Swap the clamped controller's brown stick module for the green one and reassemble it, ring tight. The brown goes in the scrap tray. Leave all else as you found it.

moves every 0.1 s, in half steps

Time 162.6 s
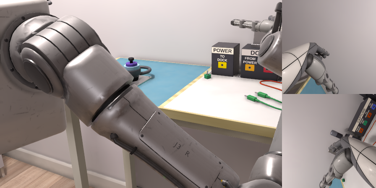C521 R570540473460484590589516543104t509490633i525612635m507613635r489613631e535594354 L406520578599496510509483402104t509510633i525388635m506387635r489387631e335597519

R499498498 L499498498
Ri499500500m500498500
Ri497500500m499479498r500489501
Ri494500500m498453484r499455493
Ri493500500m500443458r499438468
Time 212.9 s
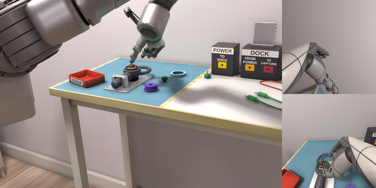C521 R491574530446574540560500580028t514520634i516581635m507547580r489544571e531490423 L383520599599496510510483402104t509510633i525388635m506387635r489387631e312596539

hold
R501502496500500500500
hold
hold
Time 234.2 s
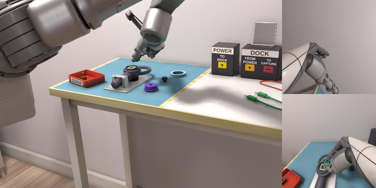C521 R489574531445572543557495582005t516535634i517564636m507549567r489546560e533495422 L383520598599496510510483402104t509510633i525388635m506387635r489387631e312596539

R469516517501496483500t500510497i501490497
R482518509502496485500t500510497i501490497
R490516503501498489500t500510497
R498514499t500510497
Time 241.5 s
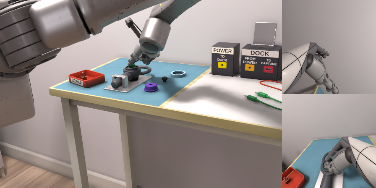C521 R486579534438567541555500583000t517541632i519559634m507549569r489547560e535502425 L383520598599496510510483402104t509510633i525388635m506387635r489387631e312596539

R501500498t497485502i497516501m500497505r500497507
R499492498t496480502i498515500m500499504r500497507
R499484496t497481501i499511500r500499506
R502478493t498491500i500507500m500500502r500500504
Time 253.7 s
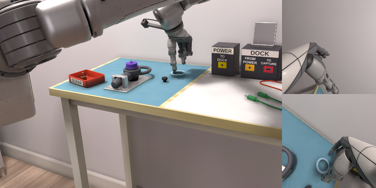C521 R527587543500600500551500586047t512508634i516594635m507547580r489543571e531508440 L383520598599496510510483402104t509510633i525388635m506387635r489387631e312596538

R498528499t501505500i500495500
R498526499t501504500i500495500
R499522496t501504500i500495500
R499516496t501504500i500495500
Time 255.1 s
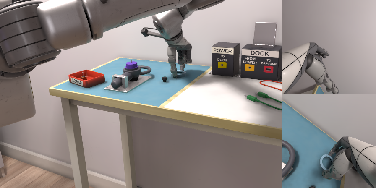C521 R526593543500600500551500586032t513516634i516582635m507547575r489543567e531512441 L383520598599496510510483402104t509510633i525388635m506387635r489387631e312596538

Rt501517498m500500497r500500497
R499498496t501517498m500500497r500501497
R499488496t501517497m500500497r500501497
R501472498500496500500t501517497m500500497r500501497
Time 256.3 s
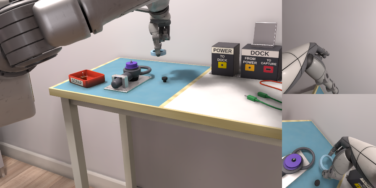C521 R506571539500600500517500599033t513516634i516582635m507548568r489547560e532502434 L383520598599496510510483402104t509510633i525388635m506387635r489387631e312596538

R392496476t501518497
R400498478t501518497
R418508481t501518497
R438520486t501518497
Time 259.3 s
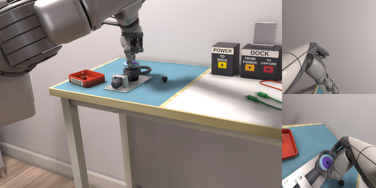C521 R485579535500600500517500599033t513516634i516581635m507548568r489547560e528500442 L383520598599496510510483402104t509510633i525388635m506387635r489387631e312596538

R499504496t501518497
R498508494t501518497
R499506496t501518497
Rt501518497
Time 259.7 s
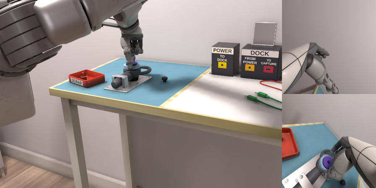C521 R484580535500600500517500599033t513516634i516581635m507548568r489547560e528500442 L383520598599496510510483402104t509510633i525388635m506387635r489387631e312596538

Rt501517497
Rt501518497
R499500498500502500500t501517498i502484497
R501500498500510500500t501517498
R501500498500522500500t501517498
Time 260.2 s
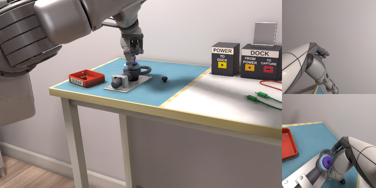C521 R485580535500600500519500598033t513516634i517581635m507548568r489547560e528500443 L383520598599496510510483402104t509510633i525388635m506387635r489387631e312596538

R501500496500544500500t501517498e478480531
R501500496500564500500t501517498
R501500496498584499500t501517498
R501498496498598499500t501517498
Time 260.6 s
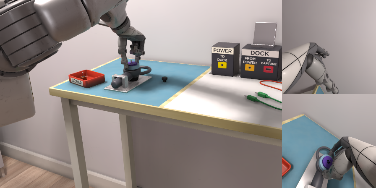C521 R485580535499600500566501576033t513516634i517581635m507548568r489547560e522496451 L383520598599496511510483402104t509510633i525388635m506387635r489387631e312596538

R501498496499604498500t501517498
R500500494499606498500t501517498i501485498
R498500494499606498500t501516498
R498500494498606499500t501517497
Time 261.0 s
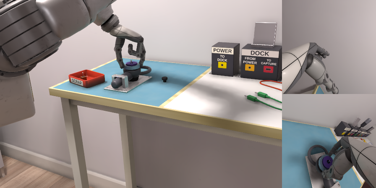C521 R485580534500600501600500509033t513516634i517582636m507548568r489547560e511497467 L383520599599496510510483402104t509510633i525388635m506387635r489387631e312596538

R498500494498604499500t501517497e442518562
R496500495498604501500t501516498e436500555
R496500495500604500500t501516498e441500548
R497500497500606500500t501516498e451512541
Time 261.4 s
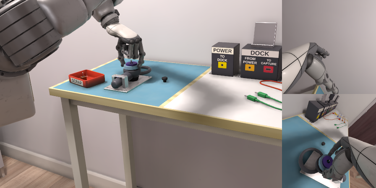C521 R485580534500600500584500446032t513516634i517582636m507548568r489547560e499498477 L383520599599496510510483402104t509510633i525388635m506387635r489387631e312596538

R497500497500606500500t501516498i500484497e464522533
R497500497500604500500e481532522
R497500497501604502500
R495500497501604502500
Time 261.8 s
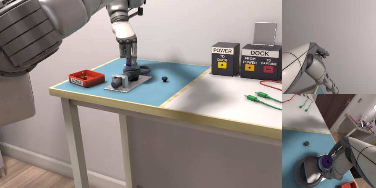C521 R485580534501600500513500401033t513516634i516582636m507548568r489547560e495504482 L383520598599496510510483402104t509510633i525388635m506387635r489387631e312596539

R495500497501604502500
R496500499502604501500
R496500499502604501500
R498500499502604501500e558520457
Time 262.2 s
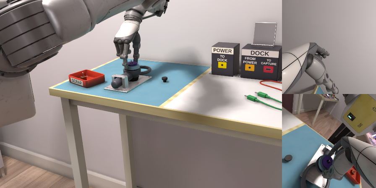C521 R484580534501600500442500419033t513516634i516581636m507548568r489547560e504512477 L384520598599496510510483402104t509510633i525388635m506387635r489387631e312596538

R498500501501604502500
R498498501501606502500
R498500501502606501500
R500498500502600501500
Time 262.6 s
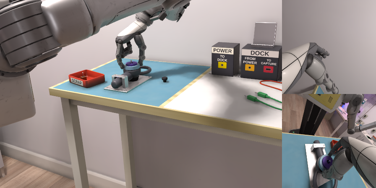C521 R484580534501600499404501472033t513516634i516581635m507548568r489547560e518513464 L383520598599496510509483402104t509510633i525388635m506387635r489387631e312596538

R500498500502576501500
R500498500502548501500
R500498500502522501500
hold
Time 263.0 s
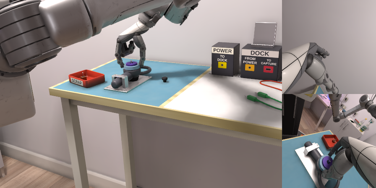C521 R484580534500600500401500512033t513515634i516581635m507548568r489547560e524511454 L383520598599496510510483402104t509510633i525388635m506387635r489387631e312596538

R500500500500500500500
hold
hold
R499498498500500500500
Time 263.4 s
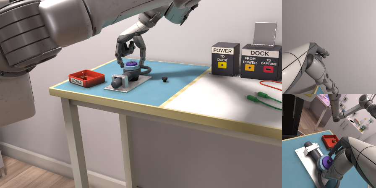C521 R484580534499600499401500513033t513515634i516581635m507548568r489547560e524511454 L383520598599496510510483402104t509510633i525388635m506387635r489387631e312596538

hold
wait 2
Rt501514498i501488498
R502500499501496498500t501506499i501495499
Rt500499500i500501500
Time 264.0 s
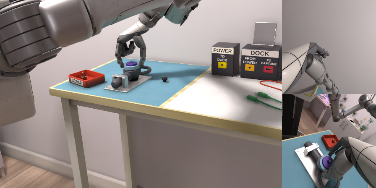C521 R484580535500600499401500513034t513515634i517582635m507548568r489547560e524511454 L383520598599496510510483402104t509510633i525388635m506387635r489387631e312596538

R501498498502496499500
R501498496502496499500t500499500
R501500496500492500500t500499500i500501500
R501500496500480500500t500498500i500502500
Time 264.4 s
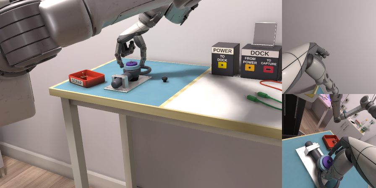C521 R484580534499600500400500508037t512513634i516584636m507548568r489547560e524511454 L383520598599496510510483402104t509510633i525388635m506387635r489387631e312596538

R501500498500462500500t499496500i500506500m500499502r500499502
R501498498499432498500t500498500m500499506r500498505
R499498498499406498500t500501500i500503500m500498508r500499506
R498498499500394500500m500499508r500499506
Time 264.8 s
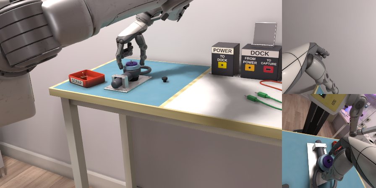C521 R485581534500600500410500457040t512512634i516589636m507546575r489545566e517514465 L383520599599496511510483402104t509510633i525388635m506387635r489387631e312596538

R499498496499394498500m500500506r500499505
R499498496499394498500r500498504
R499498496499392498500
R499498498499392498500
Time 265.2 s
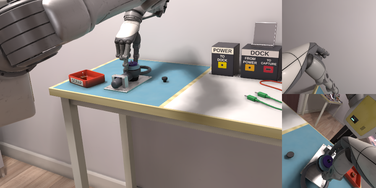C521 R484581534499600501465500406039t512513634i516589636m507547580r489543571e504513478 L383520598599496510510483402104t509510633i525388635m506387635r489387631e312596538

R499496498499392496500e441460535
R499496496499392496500
R501496496499392498500
R501498498499392498500
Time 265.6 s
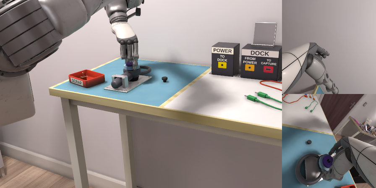C521 R485581534499600500540501409039t512513634i516589636m507547580r489543571e496504481 L383520598599496510510483402104t509510633i525388635m506387635r489387631e312596538

R501498498499392498500
R499496498499394498500
R499496498500394500500
R499496498500394500500
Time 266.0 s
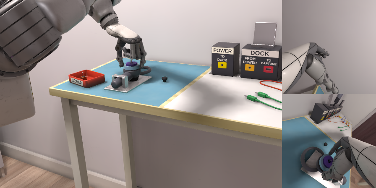C521 R485581535500600500593500463039t512513634i516589636m507547580r489543571e496493477 L383520598599496510509483402104t509510633i525388635m506387635r489387631e312596538

R499498498502396499500e524452458
R499498496502396499500
R499496496500394500500
R499498496500394500500
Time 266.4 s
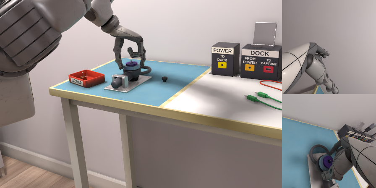C521 R484580535500600499592500539039t512513634i516589636m507547580r489543571e503484467 L383520598599496510509483402104t509510633i525388635m506387635r489387631e312596539

R499498498501396502500
R499498498501396502500e564504426
R501498496501396502500
R501500496501404502500
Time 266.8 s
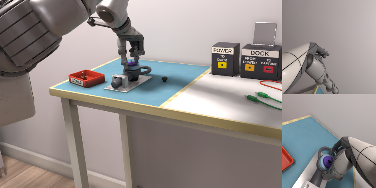C521 R484580534501600499540501592039t512513634i516589636m507547580r489543571e516484452 L383520598599496510509483402104t509510633i525388635m506387635r489387631e312596538

R501500496501412504500e545522446
R501498498501426504500
R502496501503448503500
R502498501503470503500
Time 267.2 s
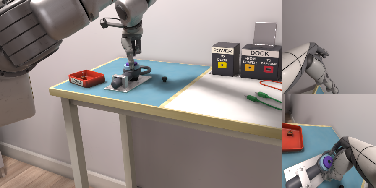C521 R484580534501600500494500600039t512513634i516589636m507547580r489543571e524489443 L383520598599496510510483402104t509510633i525388635m506387635r489387631e312596538

Re510518493
hold
hold
hold
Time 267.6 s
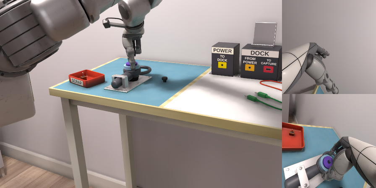C521 R484580535500600500491500600039t512513634i516589636m507547580r489543571e525491442 L383520598599496510510483402104t509510633i525388635m506387635r489387631e312596538

Rt500501500i500497500
Rt500503500i500495500
R499500498500504500500i500495500
R499500498500512500500i500495500
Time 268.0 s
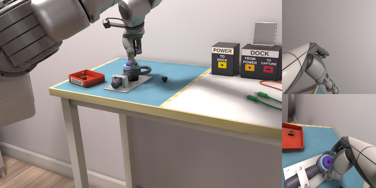C521 R484581535500600500494500600035t513514634i516584636m507547580r489543571e525491442 L383520598599496510510483402104t509510633i525388635m506387635r489387631e312596538

R499498498498532501500t500497500i500495500
R499498498498556501500t500501500i500496500
R501498498499582498500t500508499i501491498m500500498r500501498
R503498497501600498500t501515498i502485497m500500496r500500497
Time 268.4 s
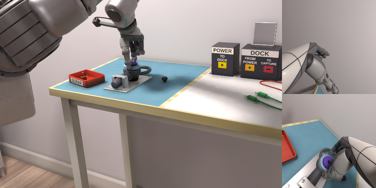C521 R485581535499600499538501593033t513515634i517582635m507547578r489544570e517483449 L383520599599496510510483402104t509510633i525388635m506387635r489387631e312596538

R503498495501610498500t500514498i501485497r500500497
R503498495499614498500t501515498i501483497m500500497r500500497e428490583
R500498494499614496500t501515498m500500497r500500497
R500496494497614497500t501515498m500500497r500500497
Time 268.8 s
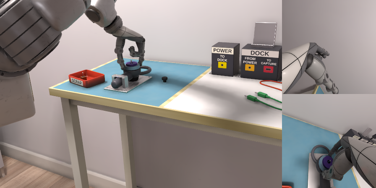C521 R485581535499600501593500536032t513516634i517581635m507547574r489543566e504481464 L383520599599496510510483402104t509510633i525388635m506387635r489387631e312596538

R498498494498614499500t501516498m500500497r500501497
R498498494499614498500t501515498m500500497r500501497
R498498492499612498500t501516498m500500497r500501497
R496498493500612500500t501516498m500501497r500501498e471552545
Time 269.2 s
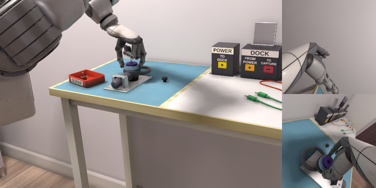C521 R485581534500600501590500456032t513516634i517581635m507547570r489545562e495488476 L383520599599496510510483402104t509510633i525388635m506387635r489387631e312596538

R496498495500612500500t501516498e480556539
R495498495500612500500t501516498m500501498r500502499
R495498497500612500500t501516498m500501499
R495498497501612502500t501515498
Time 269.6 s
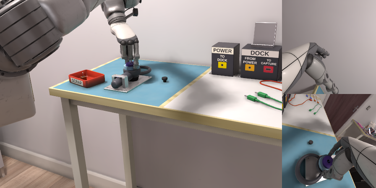C521 R485581534501600500538500408033t513516634i517581635m507548568r489547561e493500482 L384520598599496510510483402104t509510633i525388635m506387635r489387631e312596538

R495498497501612502500t501515498
R496498499501612502500t501515498
R496498499500612500500t501515498
R496498499502612499500t501515498e557522459
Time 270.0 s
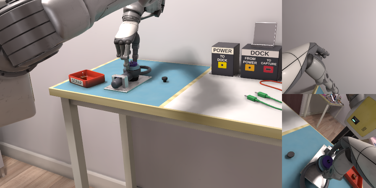C521 R484581534501600499450500413033t513516634i517581635m507549568r489547560e501510479 L384520598599496510510483402104t509510633i525388635m506387635r489387631e312596538

R498498501502614501500t501515498
R498498501502614501500t501515498
R498498501502614501500t501515498e572488422
R500496500502610501500t501515498
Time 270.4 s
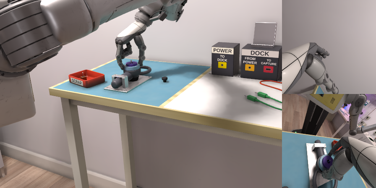C521 R484581534501600499402501478033t513515634i517581635m507549568r489547560e516509465 L383520598599496510509483402104t509510633i525388635m506387635r489387631e312596538

R500496500502584501500t501516498
R500496500503552503500t501516498
R500496500502526501500t501516498
Rt501516498i501485497
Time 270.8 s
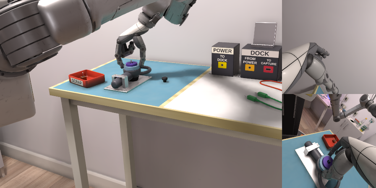C521 R484581535500600499401500513033t513515634i517580635m507549568r489547560e523506455 L383520598599496510510483402104t509510633i525388635m506387635r489387631e312596538

Rt501516498
Rt501516498
R499498498500500500500t501516498
Rt501516498
Rt501516498
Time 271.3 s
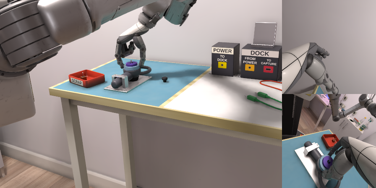C521 R484581534500600499401500514033t513515634i517580635m507549568r489547560e523506455 L383520598599496510510483402104t509510633i525388635m506387635r489387631e312596538

Rt501516498
Rt501515498i501486497
Rt500507499i500494499
R501498498502496499500t500499500i500501500
R501496498502494499500
hold
R501498498500496500500t500499500i500501500
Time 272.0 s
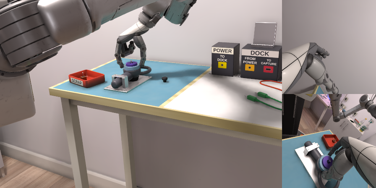C521 R484581535500600500401500512036t512513634i517583635m507549568r489547560e523506455 L383520598599496510510483402104t509510633i525388635m506387635r489387631e312596538

R503500495500496500500t500498500
R501500496500484500500t499496500i500503500
R501498496500468500500t500498500i500503500
R499498496500442500500
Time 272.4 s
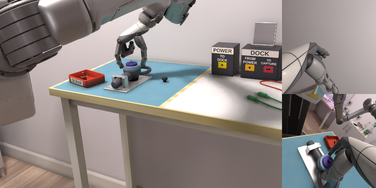C521 R484581534500600500400500500041t512510634i517586635m507549568r489547560e522508457 L383520598599496510510483402104t509510633i525388635m506387635r489387631e312596538

R499500498499414498500t500502500i500503500m500499505r500498505
R499500498499398498500m500499506
R499498498499394498500t500502500m500500506r500499506
R499496496499394498500m500500506r500499506
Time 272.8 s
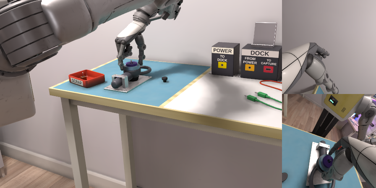C521 R485581534500600501416500445040t512512634i517588635m507548573r489545565e510512471 L383520599599496511510483402104t509510633i525388635m506387635r489387631e312596538

R499496496499392498500m500499506
R499498496498392499500i499500500r500499503e428480553
R499498498499392496500
R499498498499392496500m500500501
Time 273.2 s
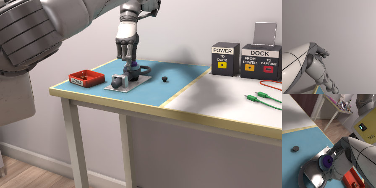C521 R485581534499600500478500403039t512513634i516589635m507547579r489544571e498507481 L383520598599496510510483402104t509510633i525388635m506387635r489387631e312596538

R499496498499392498500
R499496498499392498500
R501496498501392498500
R501498496499394498500
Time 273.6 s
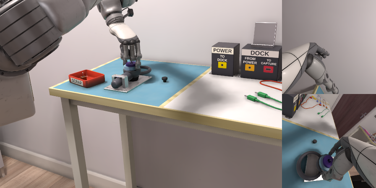C521 R485581535500600500552500415039t512513634i516589635m507547580r489544571e493497481 L383520598599496510510483402104t509510633i525388635m506387635r489387631e312596538

R499498496500394500500e500444477
R499496498500394500500
R499496498502394499500
R499498498502396499500
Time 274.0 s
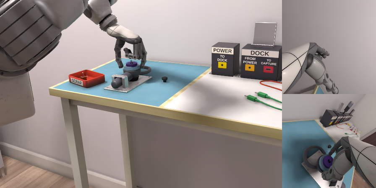C521 R485581535500600500599500486039t512513634i516589635m507547580r489544571e496486474 L383520598599496510509483402104t509510633i525388635m506387635r489387631e312596538

R499498498500396500500
R499498496500394500500
R499498496501394502500e556486432
R499498496501394502500
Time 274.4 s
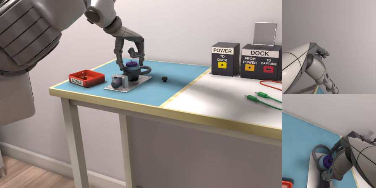C521 R484581535500600499581500559039t512513634i516588635m507547580r489544571e506480462 L383520598599496510509483402104t509510633i525388635m506387635r489387631e312596538

R499498498501396502500
R501498498502402501500e564520432
R503500495501412504500e547516445
R501498496501422504500
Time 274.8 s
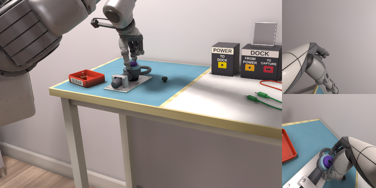C521 R484581534501600499530500595039t512513634i516588635m507547580r489544571e517482448 L383520598599496510509483402104t509510633i525388635m506387635r489387631e312596538

R502498499503442503500
R502498501503462503500
R502498499501482502500
hold
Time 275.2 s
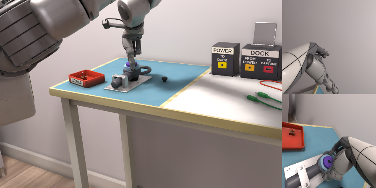C521 R484581534501600500491500600039t512513634i516588635m507547580r489544571e523489443 L384520598599496510510483402104t509510633i525388635m506387635r489387631e312596538

R499498498501500502500
hold
R501500498
hold
